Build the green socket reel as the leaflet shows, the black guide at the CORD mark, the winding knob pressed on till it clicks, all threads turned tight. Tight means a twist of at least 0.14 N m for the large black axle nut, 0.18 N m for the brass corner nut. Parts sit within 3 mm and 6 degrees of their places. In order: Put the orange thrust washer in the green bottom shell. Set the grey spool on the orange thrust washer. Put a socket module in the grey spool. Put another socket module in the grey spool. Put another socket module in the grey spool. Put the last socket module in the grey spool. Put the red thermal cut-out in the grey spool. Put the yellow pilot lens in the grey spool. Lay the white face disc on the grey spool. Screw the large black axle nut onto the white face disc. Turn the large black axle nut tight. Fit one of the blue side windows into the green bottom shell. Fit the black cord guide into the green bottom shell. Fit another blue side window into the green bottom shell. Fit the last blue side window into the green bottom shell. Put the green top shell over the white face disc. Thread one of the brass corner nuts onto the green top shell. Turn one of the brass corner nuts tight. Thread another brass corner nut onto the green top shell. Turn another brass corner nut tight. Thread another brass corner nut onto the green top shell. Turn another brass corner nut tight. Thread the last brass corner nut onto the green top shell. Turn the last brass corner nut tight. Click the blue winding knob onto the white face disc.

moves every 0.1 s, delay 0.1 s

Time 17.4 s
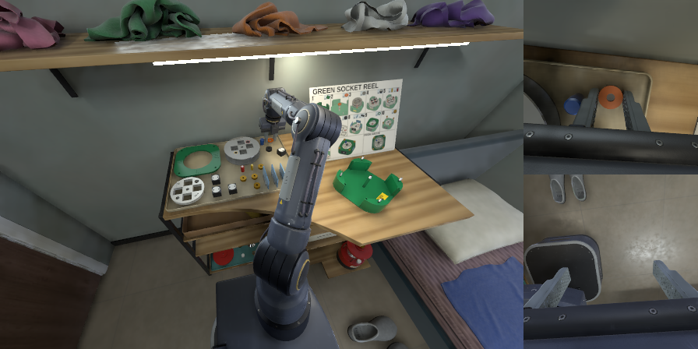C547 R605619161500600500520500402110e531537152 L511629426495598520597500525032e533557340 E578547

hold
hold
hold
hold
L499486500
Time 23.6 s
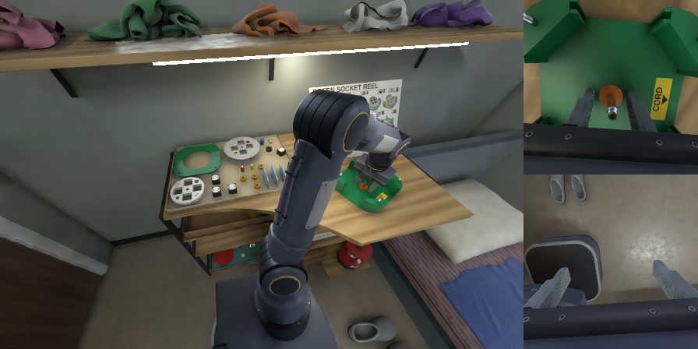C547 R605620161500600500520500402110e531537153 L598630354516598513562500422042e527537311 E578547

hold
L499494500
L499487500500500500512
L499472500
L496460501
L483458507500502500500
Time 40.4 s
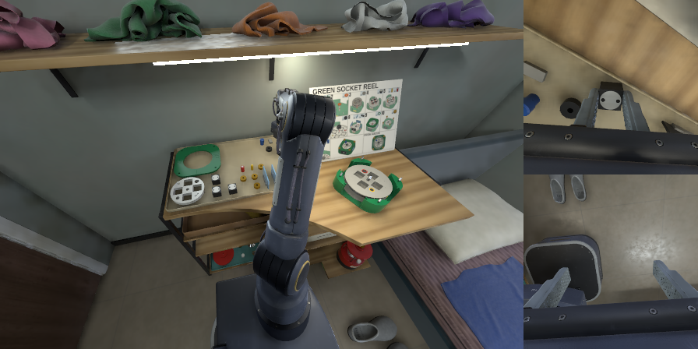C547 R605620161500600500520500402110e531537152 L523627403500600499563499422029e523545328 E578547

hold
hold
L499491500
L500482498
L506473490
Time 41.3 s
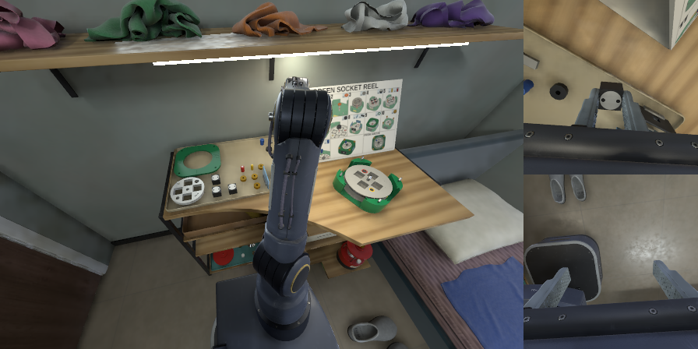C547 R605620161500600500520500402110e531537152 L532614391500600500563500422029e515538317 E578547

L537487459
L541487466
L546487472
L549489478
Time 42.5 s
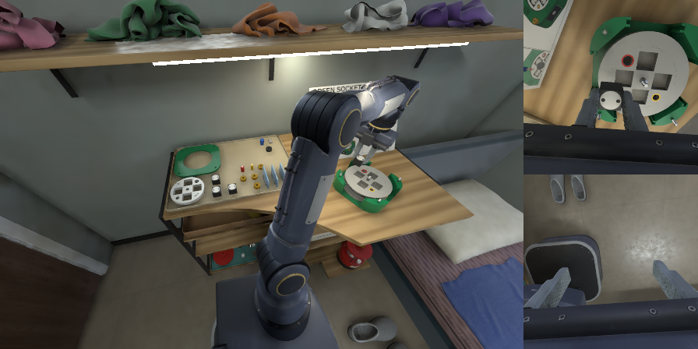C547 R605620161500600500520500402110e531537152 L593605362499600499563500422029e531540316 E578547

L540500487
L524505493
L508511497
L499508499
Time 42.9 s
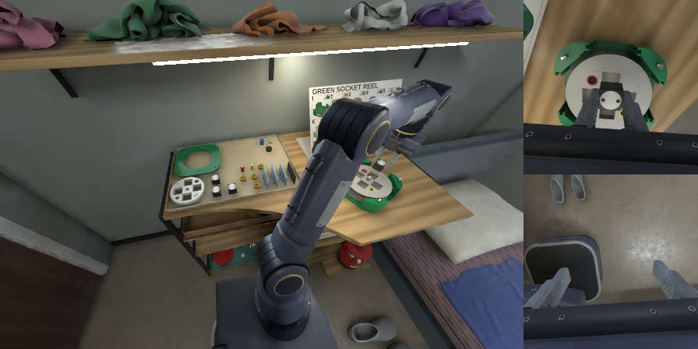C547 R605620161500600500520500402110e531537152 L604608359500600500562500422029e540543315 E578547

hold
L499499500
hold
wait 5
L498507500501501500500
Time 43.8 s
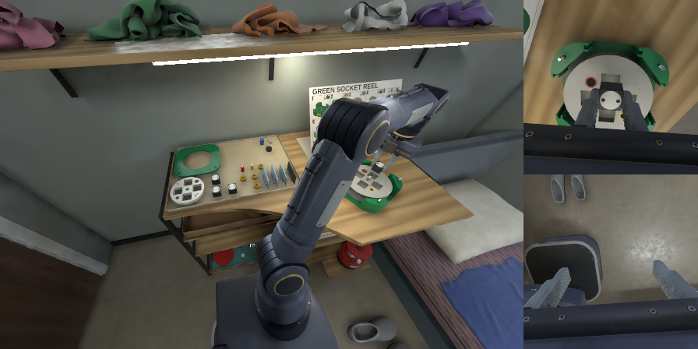C547 R605619161500600500520500402110e531537153 L604608359500600500562500422029e540543315 E578547

L498515500
L499517500
L499514500
L499510500
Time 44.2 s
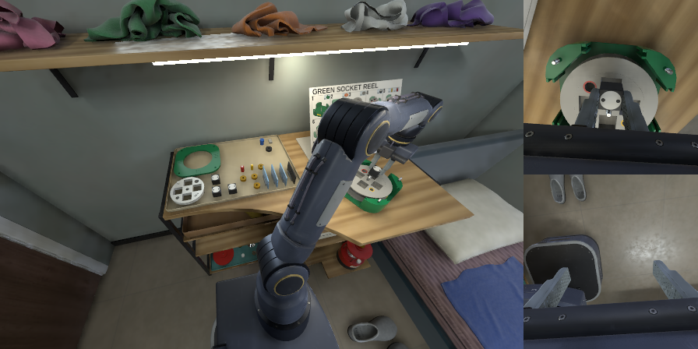C547 R605619161500600500520500402110e531537152 L604615359500600500562500421029e540543316 E578547

L499508500
L499506500
L499506500
L499506500
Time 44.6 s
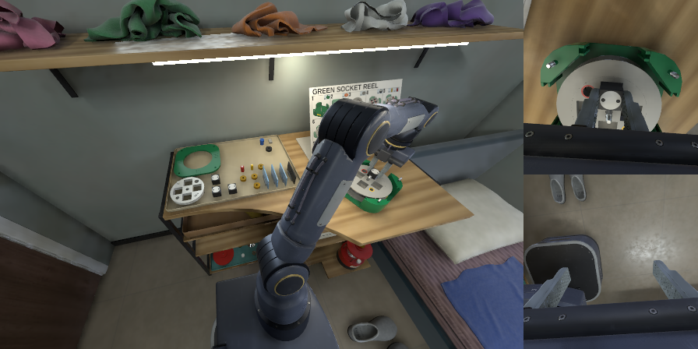C547 R605620161500600500520500402110e531537153 L604618359500600500562500421029e540543316 E578547

L499506500
L499504499
hold
hold
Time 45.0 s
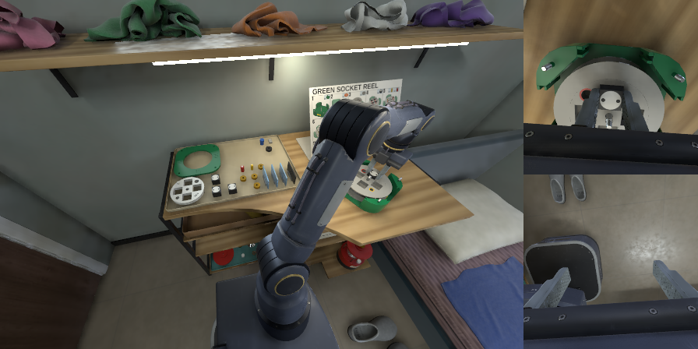C547 R605619161500600500520500402110e531537153 L604620359500600500562500421029e541543316 E578547

hold
L499500500500500500511
hold
hold
hold
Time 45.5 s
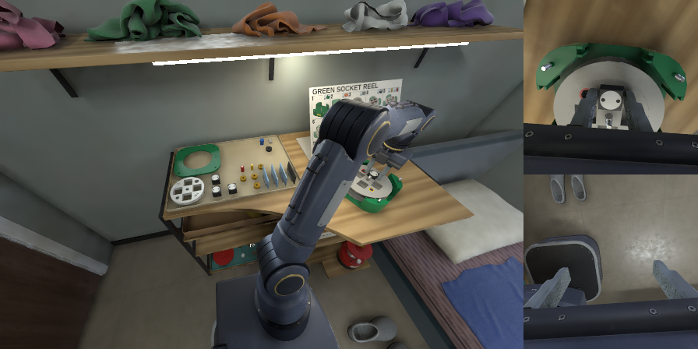C547 R605619161500600500520500402110e531537153 L604620359500600500562500421040e541544316 E578547

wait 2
L500492499
L498484499
L487478499500497499500
L473477499500494499500
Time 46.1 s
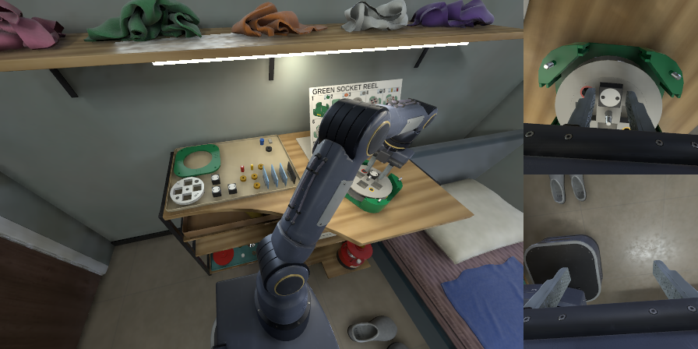C547 R605620161500600500520500402110e531537153 L604616359500600500562500422040e538542316 E578547

L458484497500490500500
L449493496500488500500
L445499496500487500500
L443500496499486500500
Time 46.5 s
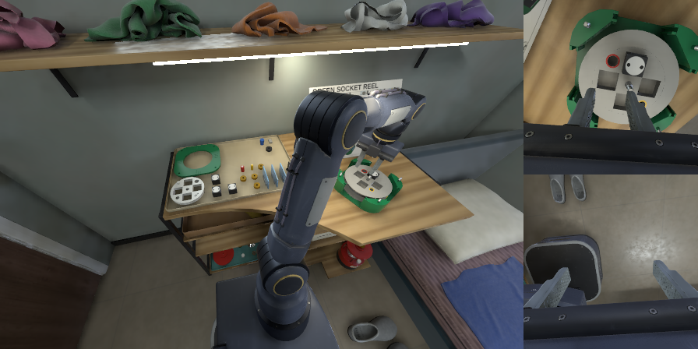C547 R605620161500600500520500402110e531537153 L586611358501600501573500432040e520537313 E578547

L445500496499486501500
L445500496500487501500
L444499496500487500500
L445499496500487500500
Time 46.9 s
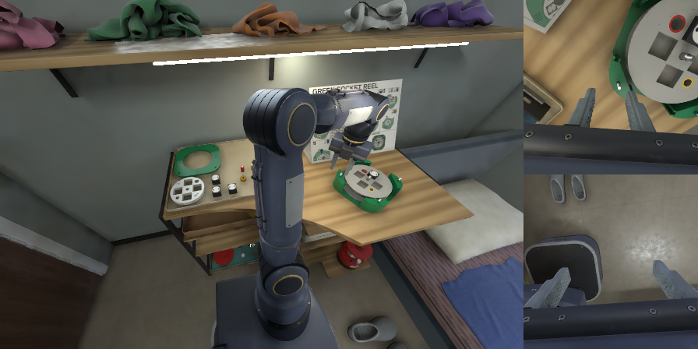C547 R605619161500600500520500402110e531537153 L563611356500600501585500447040e499536309 E578547

L443500496499486501500
L445500496499486501500
L445500496500487500500
L444500496500487500500
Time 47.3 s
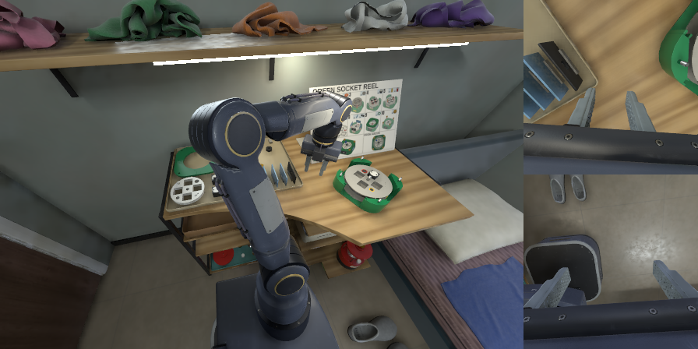C547 R605619161500600500520500402110e531537153 L540611355500600500594500465040e480540302 E578547

L445500496500487501500
L445500496500486501500e470511475
L444500496500486501500e472512474
L445500496499487500500
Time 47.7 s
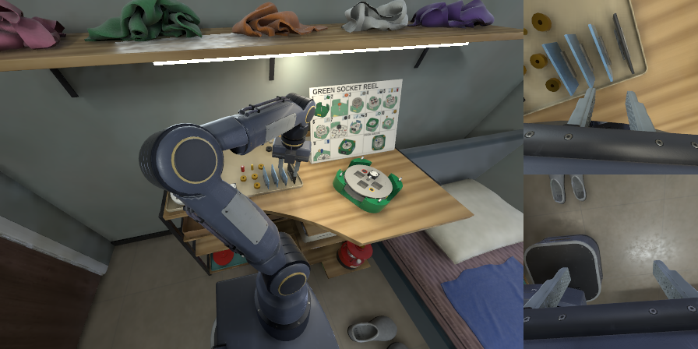C547 R605620161500600500520500402110e531537153 L517612353501600500599500484040e467544291 E578547

L445500496500487500500
L444500497500486501500
L445500497500486501500
L447500497500487501500e491508479
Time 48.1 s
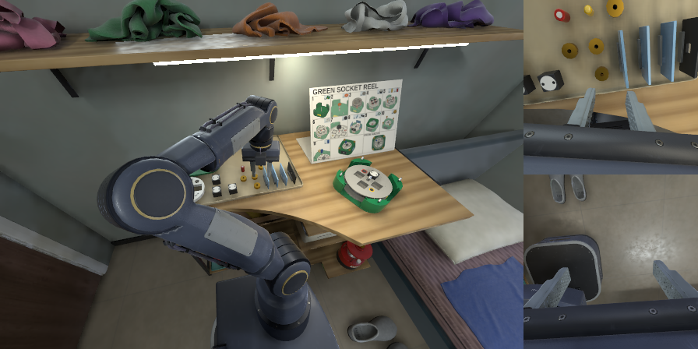C547 R605620161500600500520500402110e532537153 L494612352500600500600500503040e461548280 E578547

L450504496500488501500e491509483
L455509497500488500500
L471517498
L486521499500497501500
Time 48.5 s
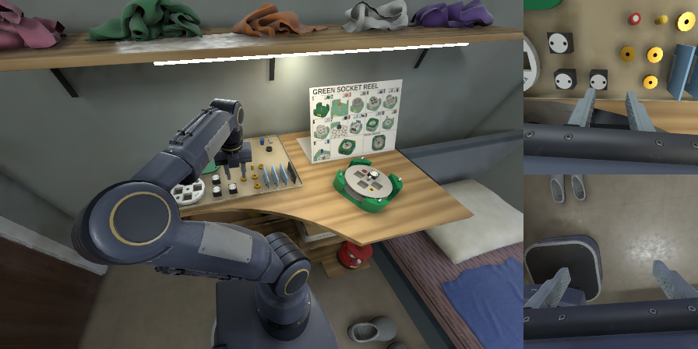C547 R605619161500600500520500402110e532537153 L475614350501600500598499521040e458551274 E578547

L497515500
hold
hold
hold
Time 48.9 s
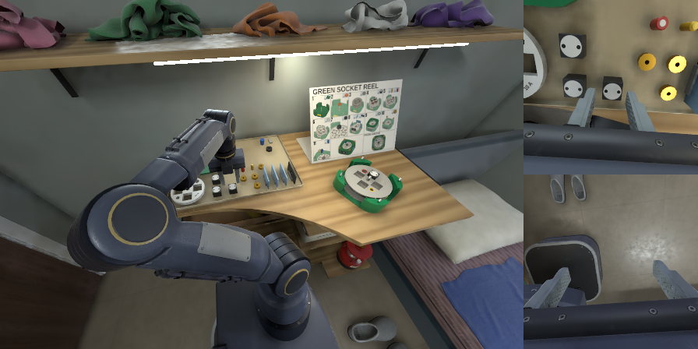C547 R605619161500600500520500402110e532537153 L473619350500600500598500521040e458551274 E578547

L501500500
L501501500
L502508499
L502516498500499499500
L502518499
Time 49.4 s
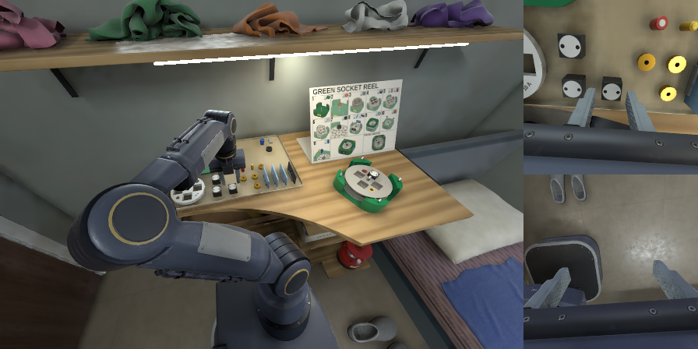C547 R605619161500600500520500402110e532537153 L473622350500600500598500521040e458552274 E578547

L501516500
L501509500
L500503500
hold
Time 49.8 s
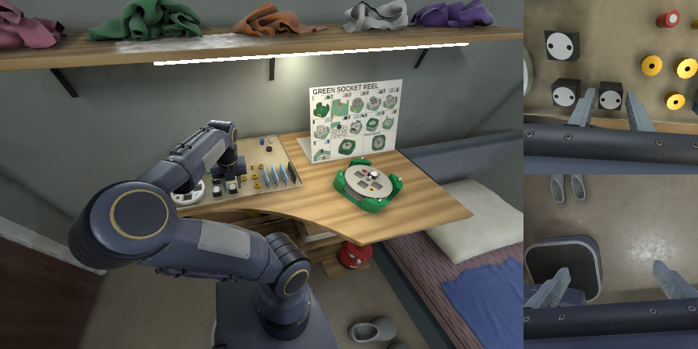C547 R605619161500600500520500402110e532537153 L474627350501600500598499522040e457552275 E578547

L500500500500500500460
hold
hold
hold
hold
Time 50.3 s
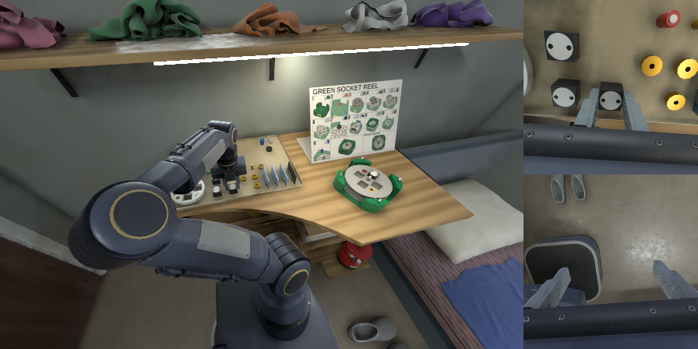C547 R605619161500600500520500402110e532537153 L474627350501600500598499522029e457552275 E578547

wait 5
L501500500
hold
hold
hold
L500492500e499501500
L502483501e501500499
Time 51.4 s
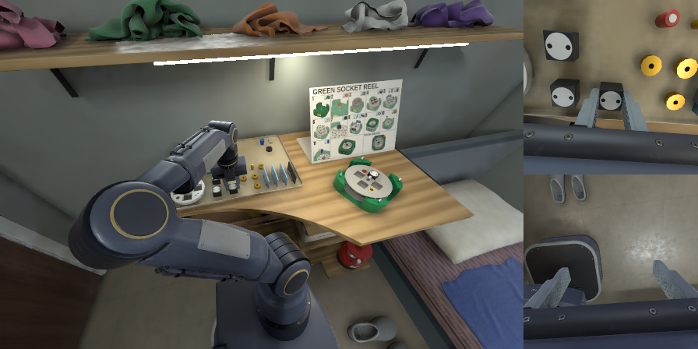C547 R605619161500600500520500402110e532537153 L474626350501600500598499522029e457552275 E578547

L510472502500502500500e504497500
L520468502500505500500e506495503
L536473503500510501500e507493510
L548485504500514500500
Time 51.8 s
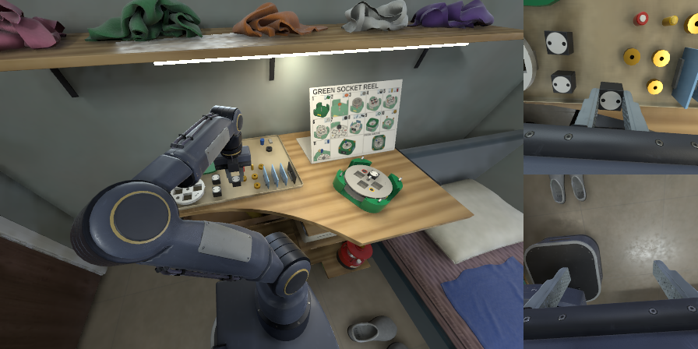C547 R605619161500600500520500402110e532537153 L482614351500600500599500515029e459550276 E578547

L554492505499515500500
L556493506500515500500
L556494506500515499500
L557493505500516499500e515492530
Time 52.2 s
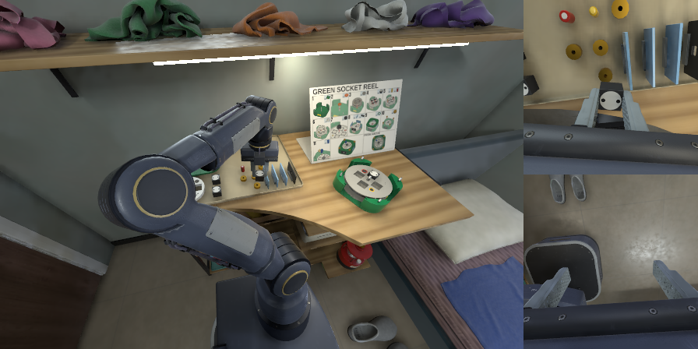C547 R605619161500600500520500402110e531537153 L505612353500600500600500493029e465546287 E578547

L554493505500515499500e518492530
L555493505500515499500e523491529
L556493504500516500500
L555493501500516500500
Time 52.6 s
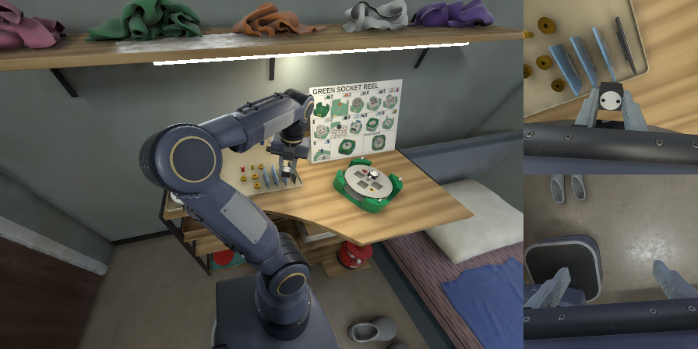C547 R605619161500600500520500402110e531537153 L528609355500600500596500471029e474542299 E578547

L555493498500515499500
L555493496500515499500
L555495494501515499500
L555496493501515499500
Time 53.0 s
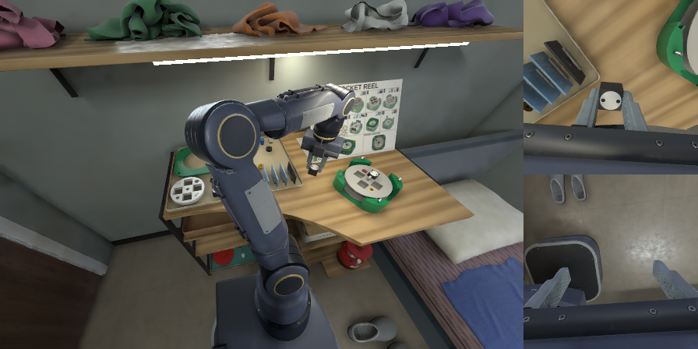C547 R605619161500600500520500402110e531537153 L551606353500600500587500451029e489538307 E578547

L554498493500515500500
L554499494500515500500
L555499493500516499500
L555499493500516499500
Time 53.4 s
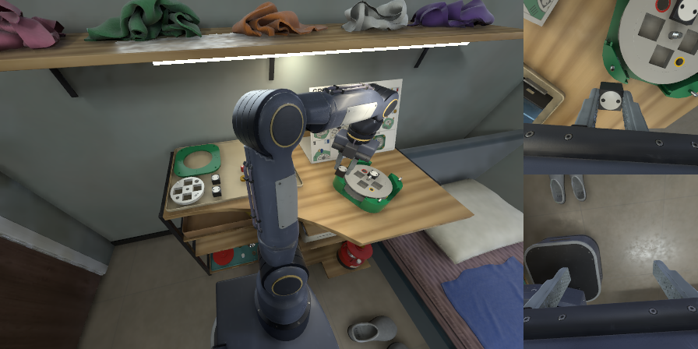C547 R605619161500600500520500402110e531537153 L574606351500600500574500432029e508536311 E578547

L549500494500514499500
L542501495500511499500
L524505497500507499500
L508510499
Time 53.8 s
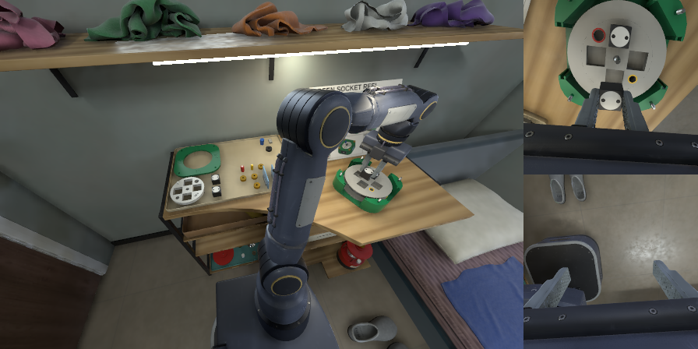C547 R605619161500600500520500402110e531537153 L591607349500600500562500421029e522537312 E578547

L499508500
hold
hold
hold
hold
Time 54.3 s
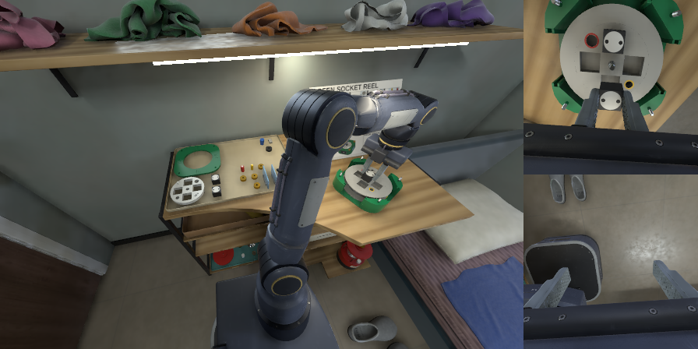C547 R605619161500600500520500402110e531537153 L591609349500600500562499421029e523537312 E578547

hold
L498499499
hold
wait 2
L499507500
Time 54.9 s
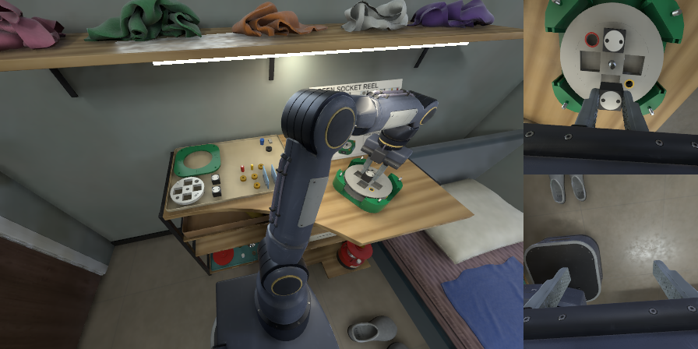C547 R605619161500600500520500402110e531537153 L591609349500600500562499421029e522537312 E578547

L498514500501500501500
L498516500
L499513500
L499510500
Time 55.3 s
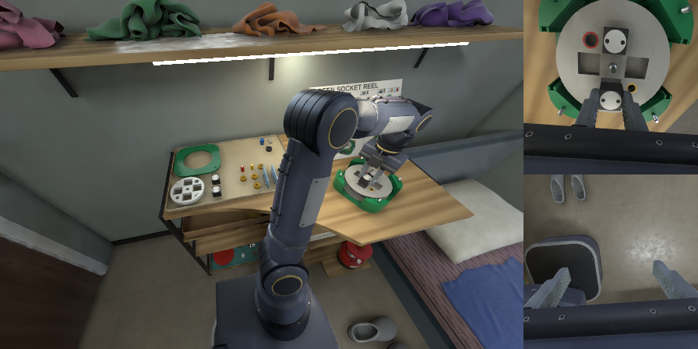C547 R605619161500600500520500402110e531537153 L591615349499600500562501421029e524537313 E578547

L499508500
L499506500
L499505500
L499505499
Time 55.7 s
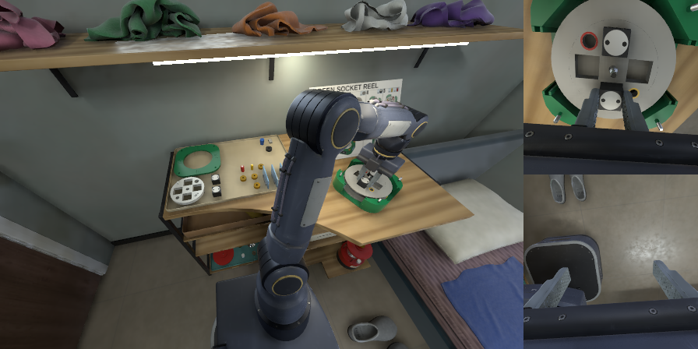C547 R605619161500600500520500402110e531537153 L591618349499600500562501421029e525538313 E578547

L499506499
L499504500
hold
hold
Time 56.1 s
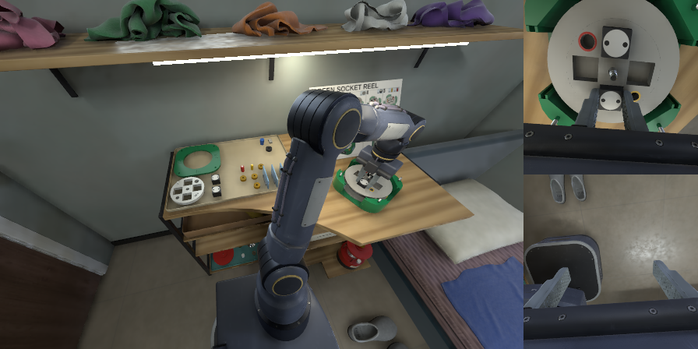C547 R605619161500600500520500402110e531537153 L591620349499600500562501421029e525538313 E578547

hold
L499500499500500500511
hold
hold
hold
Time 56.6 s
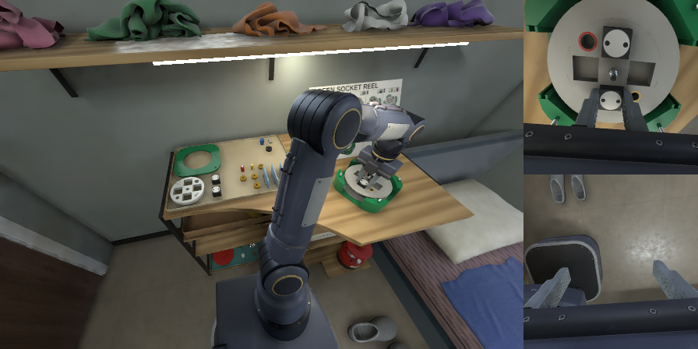C547 R605619161500600500520500402110e531537153 L591620349499600500562501421029e525538313 E578547

L499499500
hold
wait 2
L499492500
L498484500
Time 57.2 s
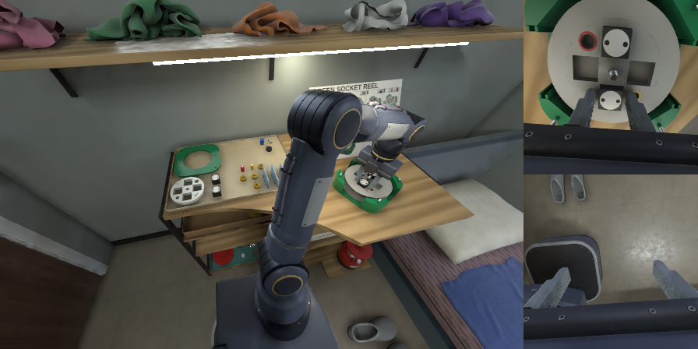C547 R605619161500600500520500402110e531537153 L591620349499600500562501421040e525538313 E578547

L489474500500498499500
L478471502500495500500
L463481504500491500500
L452495504500488500500
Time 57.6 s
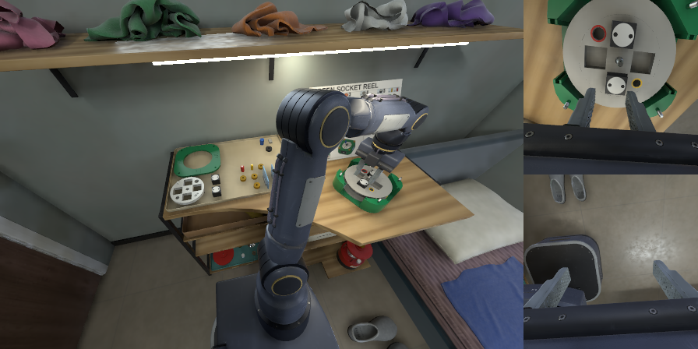C547 R605619161500600500520500402110e531537153 L585610349500600501565501424040e515536312 E578547

L444503505500487500500
L445504505499487500500
L445504505499487500500
L446504505500487500500
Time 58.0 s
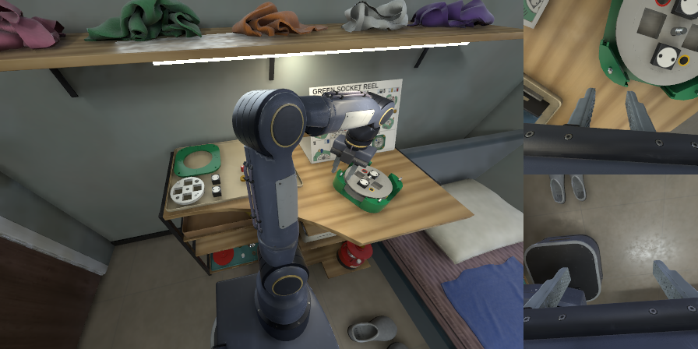C547 R605619161500600500520500402110e531537153 L563611351500600500578500438040e496537309 E578547

L446504505500487501500
L444504505500487501500e460508486
L446504505500488500500e463509485
L444504505500487500500e466510482
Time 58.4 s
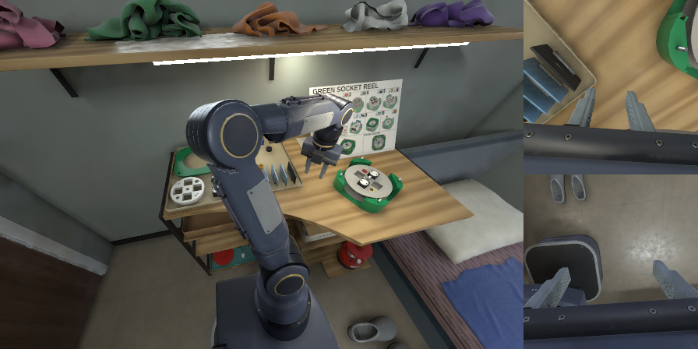C547 R605620161500600500520500402110e531537153 L540613354500600500588500453040e479540303 E578547

L446503505500487501500
L446503505500487501500
L446504505500487500500
L446504504500487500500
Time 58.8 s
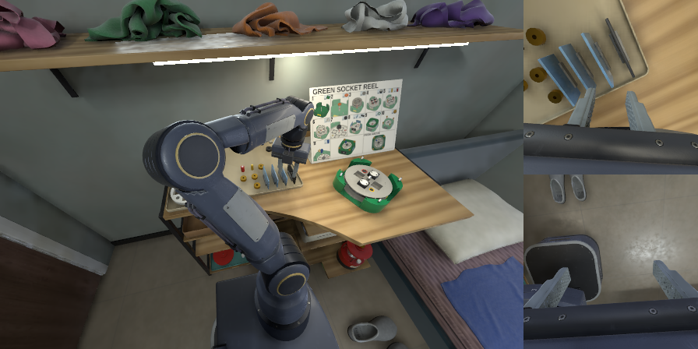C547 R605619161500600500520500402110e531537153 L517614356500600500596500471040e469544294 E578547

L446504505500487501500e486507482
L445504505500487501500e488507484
L446504505500487501500e490506486
L446504505500487500500
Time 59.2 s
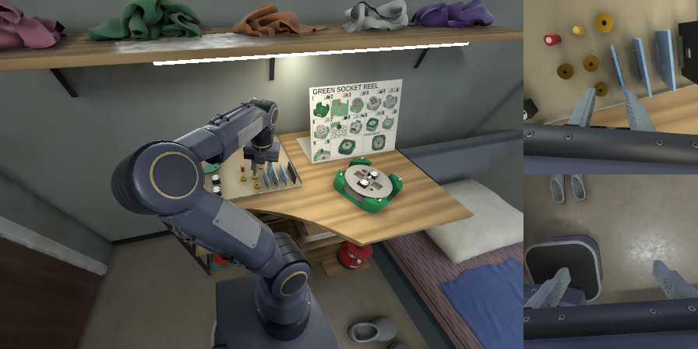C547 R605619161500600500520500402110e531537153 L495616358500600500599500489040e464546286 E578547

L446504506500487500500
L447504506500487501500
L446504505500487501500
L447504505500488501500e492506500
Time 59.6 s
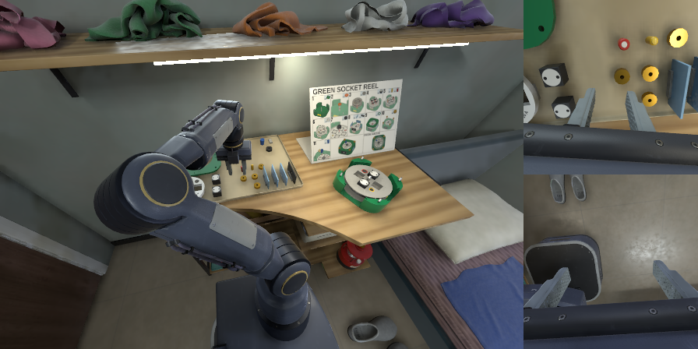C547 R605619161500600500520500402110e532537153 L475618360501600500600499506040e462547284 E578547

L457503504500490500500
L468502503500492500500
L483501502
L495500501
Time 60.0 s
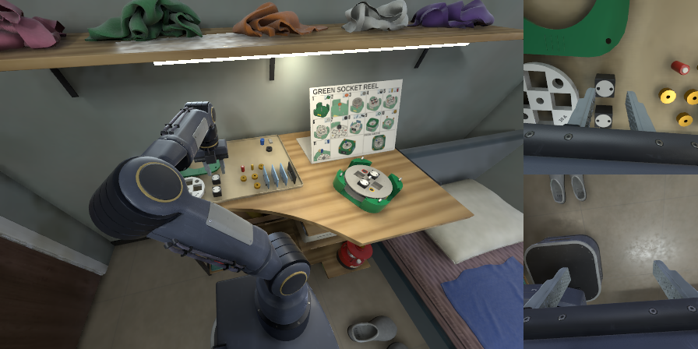C547 R605619161500600500520500402110e532537153 L456619361501600499598499522040e459550285 E578547

L500499500501500501500
hold
hold
hold
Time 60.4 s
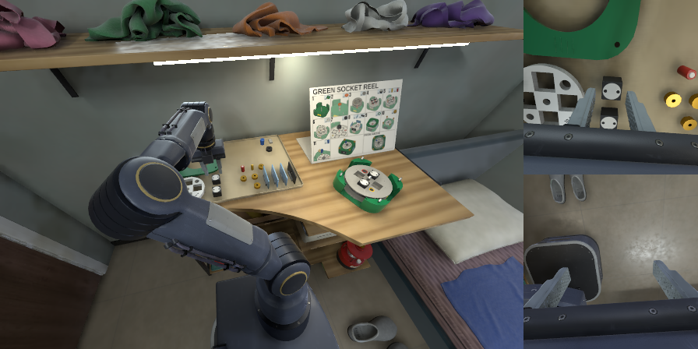C547 R605619161500600500520500402110e532537153 L455619362500600500598500522040e459550284 E578547

hold
L501500501
L502500501
hold
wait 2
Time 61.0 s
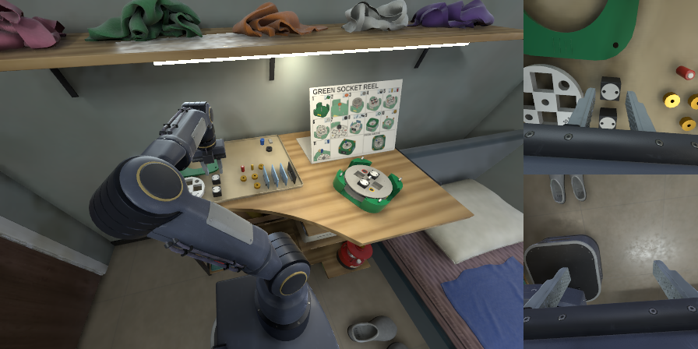C547 R605619161500600500520500402110e532537153 L456619362500600500598500522040e459550284 E578547

L500508499
L501516498499499500500
L501519498
L501516499
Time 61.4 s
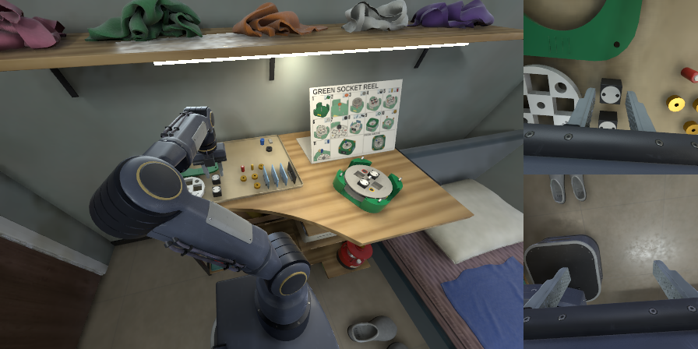C547 R605619161500600500520500402110e532537153 L456624361500600499597500523040e459550285 E578547

L500509499
L500503500
hold
L500500500500500500460
hold
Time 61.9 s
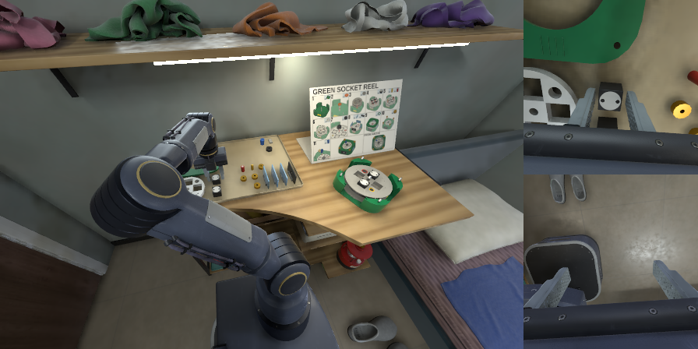C547 R605619161500600500520500402110e532537153 L456627361500600499597500523040e458551286 E578547

hold
hold
hold
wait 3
L500492499
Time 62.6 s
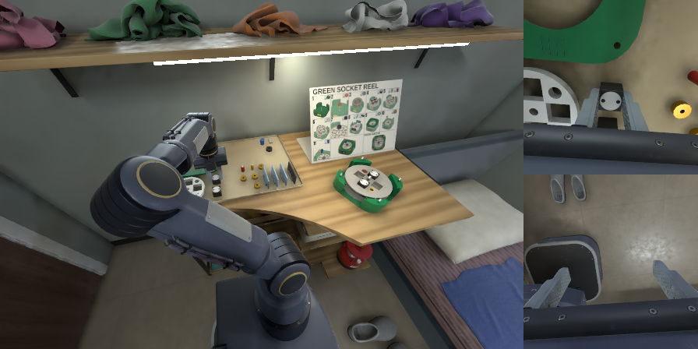C547 R605619161500600500520500402110e532537153 L456627361500600499597500523029e458551286 E578547

L502483499
L512473500500499500500e508493496
L525469500500498500500e512490497
L540475500500496500500e517487498
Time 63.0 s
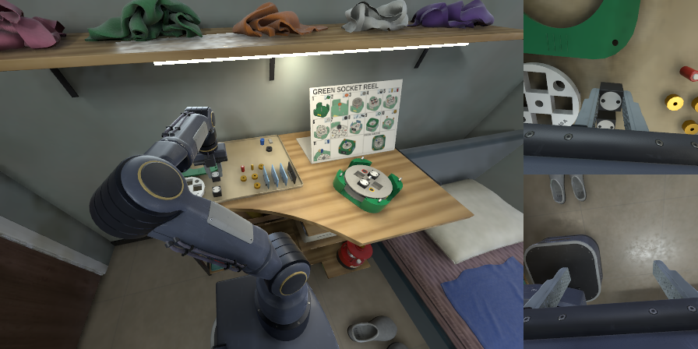C547 R605619161500600500520500402110e532537153 L459619361500600500597500523029e461548284 E578547

L552487500500495500500e519487501
L557493500500495500500e519488504
L558493500500495499500e518489506
L558493500500495499500e516491508
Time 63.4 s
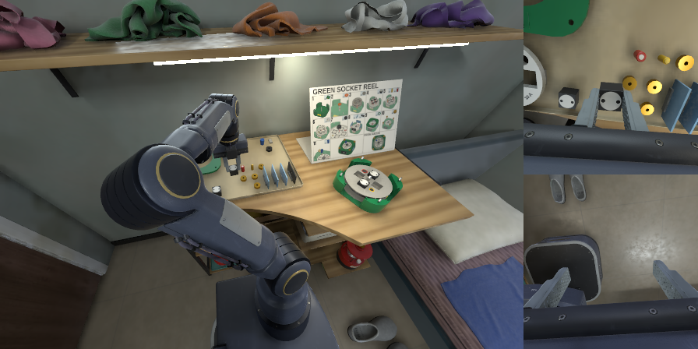C547 R605619161500600500520500402110e531537153 L480613361499600500595501530029e469543285 E578547

L559493500500495499500
L558494499500495499500
L557493500500495499500
L558493500500495500500
